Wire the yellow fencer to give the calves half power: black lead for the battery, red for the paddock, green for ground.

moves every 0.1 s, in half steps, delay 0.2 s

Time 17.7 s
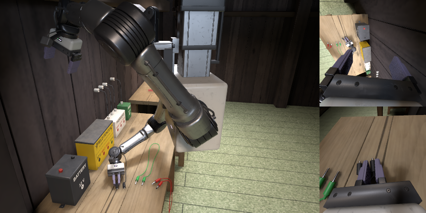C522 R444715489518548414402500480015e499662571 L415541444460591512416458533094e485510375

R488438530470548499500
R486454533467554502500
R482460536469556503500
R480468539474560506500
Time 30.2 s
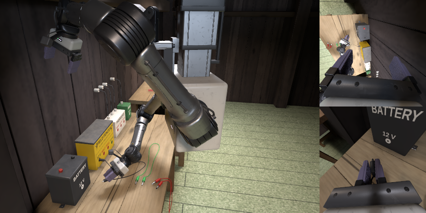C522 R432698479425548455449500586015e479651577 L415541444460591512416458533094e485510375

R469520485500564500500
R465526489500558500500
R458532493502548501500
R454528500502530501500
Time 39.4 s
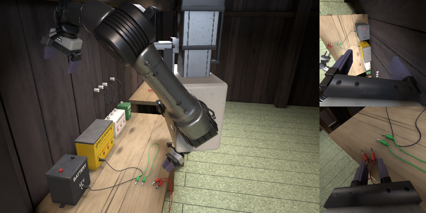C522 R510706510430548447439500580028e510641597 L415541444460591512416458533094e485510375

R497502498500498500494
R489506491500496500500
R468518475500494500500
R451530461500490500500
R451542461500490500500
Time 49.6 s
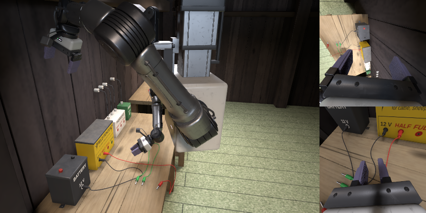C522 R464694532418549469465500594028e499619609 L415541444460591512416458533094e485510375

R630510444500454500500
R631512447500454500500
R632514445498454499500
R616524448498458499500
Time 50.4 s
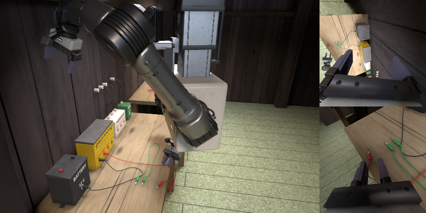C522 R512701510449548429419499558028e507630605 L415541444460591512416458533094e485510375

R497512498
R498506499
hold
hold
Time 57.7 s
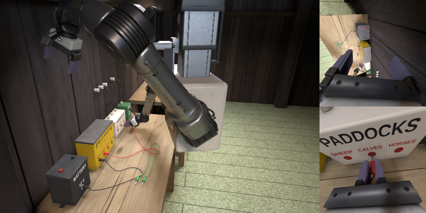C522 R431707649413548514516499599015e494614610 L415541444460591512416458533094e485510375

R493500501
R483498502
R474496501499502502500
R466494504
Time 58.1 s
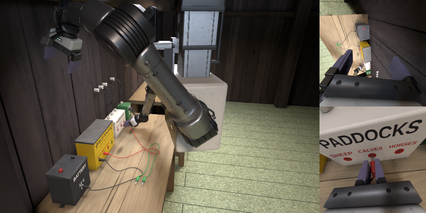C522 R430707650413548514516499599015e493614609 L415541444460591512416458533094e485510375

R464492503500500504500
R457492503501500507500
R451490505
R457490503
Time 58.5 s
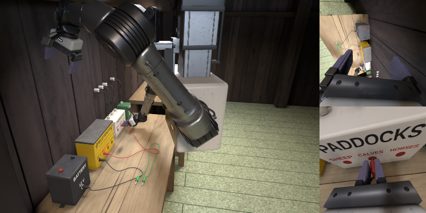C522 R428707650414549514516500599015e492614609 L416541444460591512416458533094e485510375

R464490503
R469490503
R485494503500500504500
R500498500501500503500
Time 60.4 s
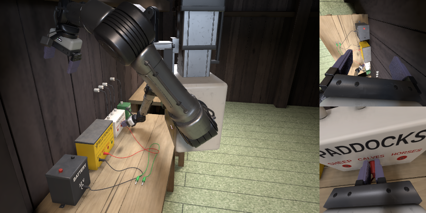C522 R425707650414548515516499599014e491616608 L415541444460591512416458533094e485510375

hold
hold
hold
R505488498
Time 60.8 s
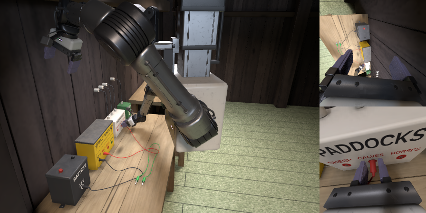C522 R426707650414548515516499599028e492616608 L415541444460591512416458533094e485510375

R518468496
R533448477500492500500
R547442441500478500500
R550454402500466500500
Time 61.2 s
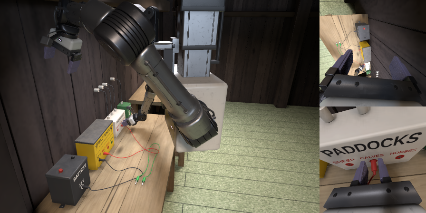C522 R428703650414548514516499599028e493612610 L415541444460591512416458533094e485510375

R546474377498458499500
R540488364498454499500
R540494360500450500500
R542496361499450502500
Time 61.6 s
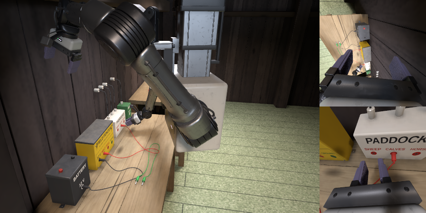C522 R438695629413549493492499600028e500596616 L415541444460591512416458533094e485510375

R543498361497450501500
R543500361498450499500
R545502362498450499500
R546504361500450500500
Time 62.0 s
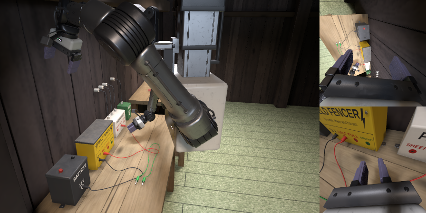C522 R446694601420549464459500591028e502592617 L415541444460591512416458533094e485510375

R546504361500450500500
R547504363498450499500
R547506363498450499500
R547510363498450499500
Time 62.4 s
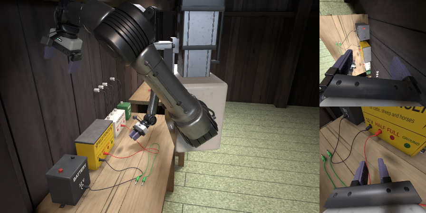C522 R456694572437549440430499572028e502593616 L415541444460591512416458533094e485510375

R549510364500450500500e473542487
R549510367500452500500e466546483
R547510368500452500500
R543522378498456499500
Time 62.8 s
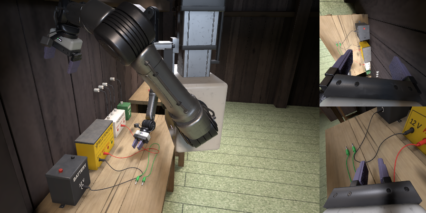C522 R465696545462549422410500544028e499599615 L415541444460591512416458533094e485510375

R530540398498468499500
R516544431500480500500
R507534463
R501520487
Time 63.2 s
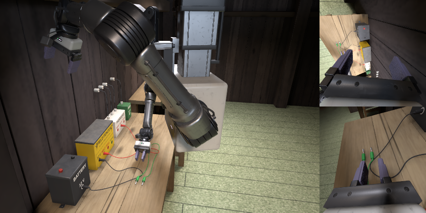C522 R473701521484548414402500518028e490611609 L415541444460591512416458533094e485510375

R499512497
hold
R500502500
hold
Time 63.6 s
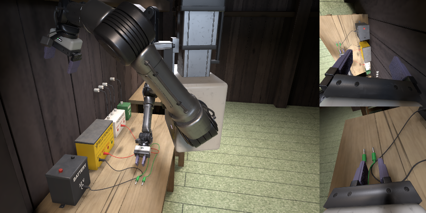C522 R473705518486549414401500516028e488617606 L415541444460591512416458533094e485510375

hold
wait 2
R499502493500496500500
R499508481500492500500
R496520454500482500500e446524465
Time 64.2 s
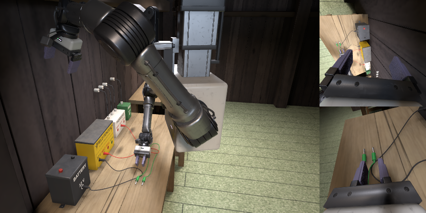C522 R473706518486549414401500516028e488618606 L415541444460591512416458533094e485510375

R496532434500472500500e413532442
R494540437500474500500e416536437
R497546457500482500500
R504538481501490498500
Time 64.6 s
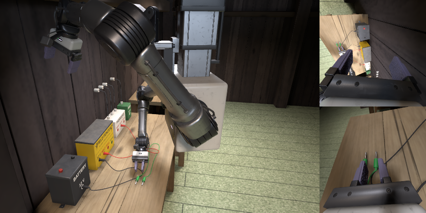C522 R472710508499548412400500501028e477622599 L415541444460591512416458533094e485510375

R502526492
R500512500
hold
hold
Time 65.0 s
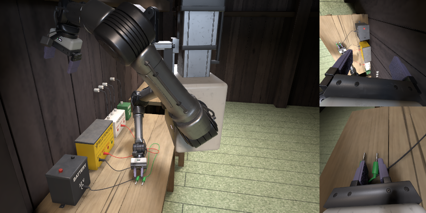C522 R472717504505548413400500495028e469628591 L415541444460591512416458533094e485510375

R500502500500500500472
hold
hold
hold
R502502501
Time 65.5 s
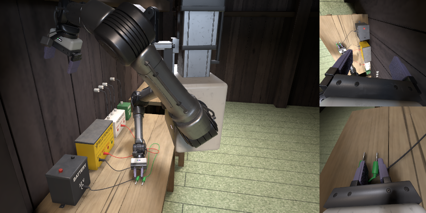C522 R472717504505548412400500495028e469628591 L415541444460591512416458533094e485510375

hold
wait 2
R503498502
R503488502
R502456505501504498500
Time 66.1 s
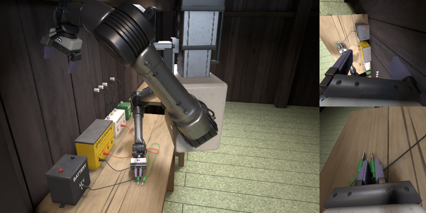C522 R472717504504548412400500495015e469628591 L415541444460591512416458533094e485510375

R494424515500510500500
R482410540500528500500
R470412566500546500500
R466430584500558500500
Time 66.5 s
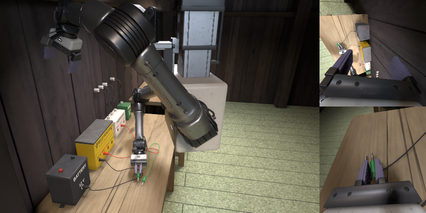C522 R472709505502549413400500498015e472622596 L415541444460591512416458533094e485510375

R461448593499562502500
R460464597499564502500e566444537
R459474598499564502500
R458486600501564503500
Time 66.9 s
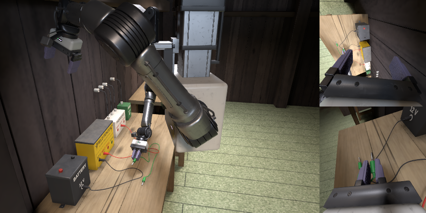C522 R465694521470549418406501535015e493610611 L415541444460591513416458533094e485510375

R462494600502564501500
R464502601500566500500
R464510601500566500500
R464520601500564500500
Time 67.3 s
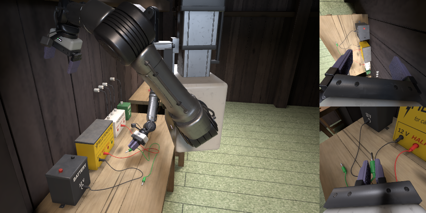C522 R457690541436548440431500573015e499601615 L415541444460591512416458533094e485510375

R466528602500564500500
R468536601500566500500
R469546600500564500500
R463554590500558500500
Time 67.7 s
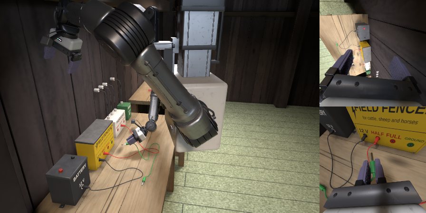C522 R450693562416548474471500596015e500601615 L415541444460591512416458533094e485510375

R457554577500548500500
R453542547499528502500
R453528522499512502500
R465514505
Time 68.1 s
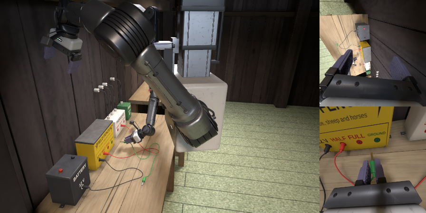C522 R442703581413549510511499599015e499609612 L415541444460591512416458533094e485510375

R478506502500500500500e487504495
R488502500
R493500501
R496500500
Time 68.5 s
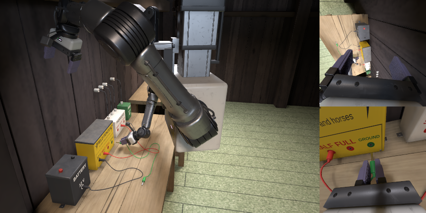C522 R435707584413548514516500599015e496613611 L415541444460591512416458533094e485510375

hold
hold
hold
R498500499
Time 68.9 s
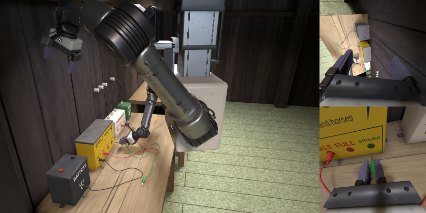C522 R434707585413548514516500599015e495613610 L415541444460591512416458533094e485510375

R495500502
R485500503500502500500
R476500502500504500500
R473500503
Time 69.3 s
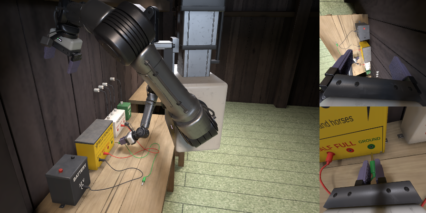C522 R433707585413548514516500599015e495613610 L415541444460591512416458533094e485510375

R475500504
R477500503
R480500503
R487500502
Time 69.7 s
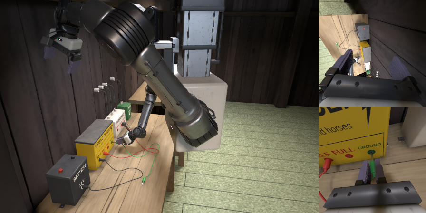C522 R428707586414548516518500598015e494614610 L415541444460591512416458533094e485510375

hold
hold
R492498502
R482498504
R472496505501502503500
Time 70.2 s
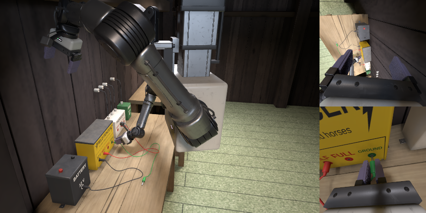C522 R425707586414548515517500598015e493614609 L415541444460591512416458533094e485510375

R467492506
R464490507502502505500
R456488510
R456488510
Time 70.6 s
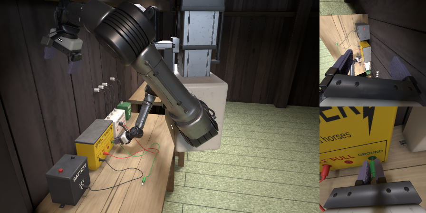C522 R423707586414549516518500598015e492615609 L415541444460591512416458533094e485510375

R463488509
R461488508
R466490508
R481496505502502505500
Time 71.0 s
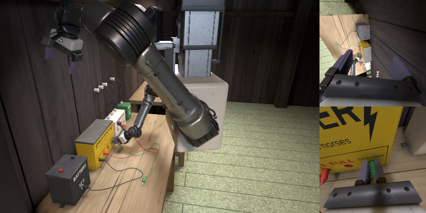C522 R420707587414549516518499598015e492615608 L416541444460591512415458533094e485510375

R499500502501500503500
R502502501499500502500
hold
hold
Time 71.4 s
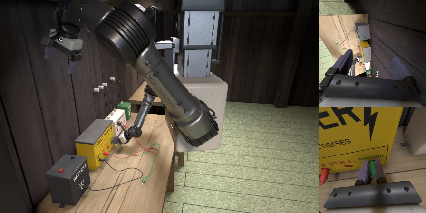C522 R420707587414549516518499598015e492615609 L415541444460591512416458533094e485510375

R500502500500500500513
hold
hold
hold
hold
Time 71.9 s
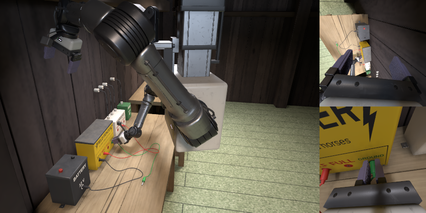C522 R420707587414548515517500598015e492615609 L415541444460591512416458533094e485510375

hold
hold
R501496498
R505490498
R522466494500498500500
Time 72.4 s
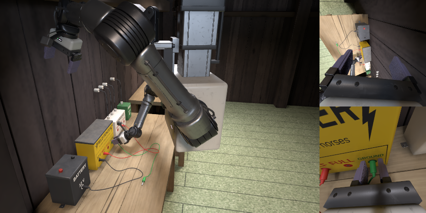C522 R420707587414548515518500598028e492615608 L415541444460591512416458533094e485510375

R541444484500492500500
R562442455500474500500
R576456426500456500500
R585474406500442500500
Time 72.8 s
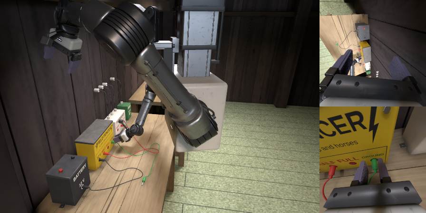C522 R425701585414548514515500599028e495609611 L415541444460591512416458533094e485510375

R584486400500436500500
R586496397500434500500
R586500397500434500500
R589502399498434499500
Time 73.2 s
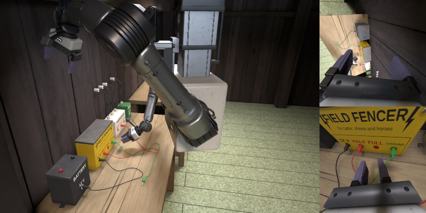C522 R441694568415549482479499598028e499602614 L415541444460591512416458533094e485510375

R589504399498436499500
R591508400498434499500
R592510398500434500500e489526491
R592512402500434500500
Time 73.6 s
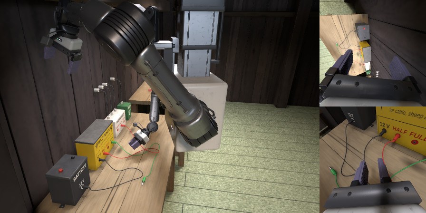C522 R459694547431549446438500578028e501602614 L415541444460591512416458533094e485510375

R588518405500436500500
R573536415501448498500
R550548427500462500500
R525544452498478499500
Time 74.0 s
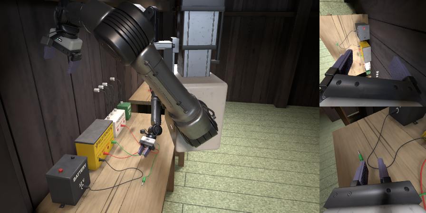C522 R480697525466549419408500538028e497612611 L415541444460591512416458533094e485510375

R507530476
R499516493
R499508497
hold
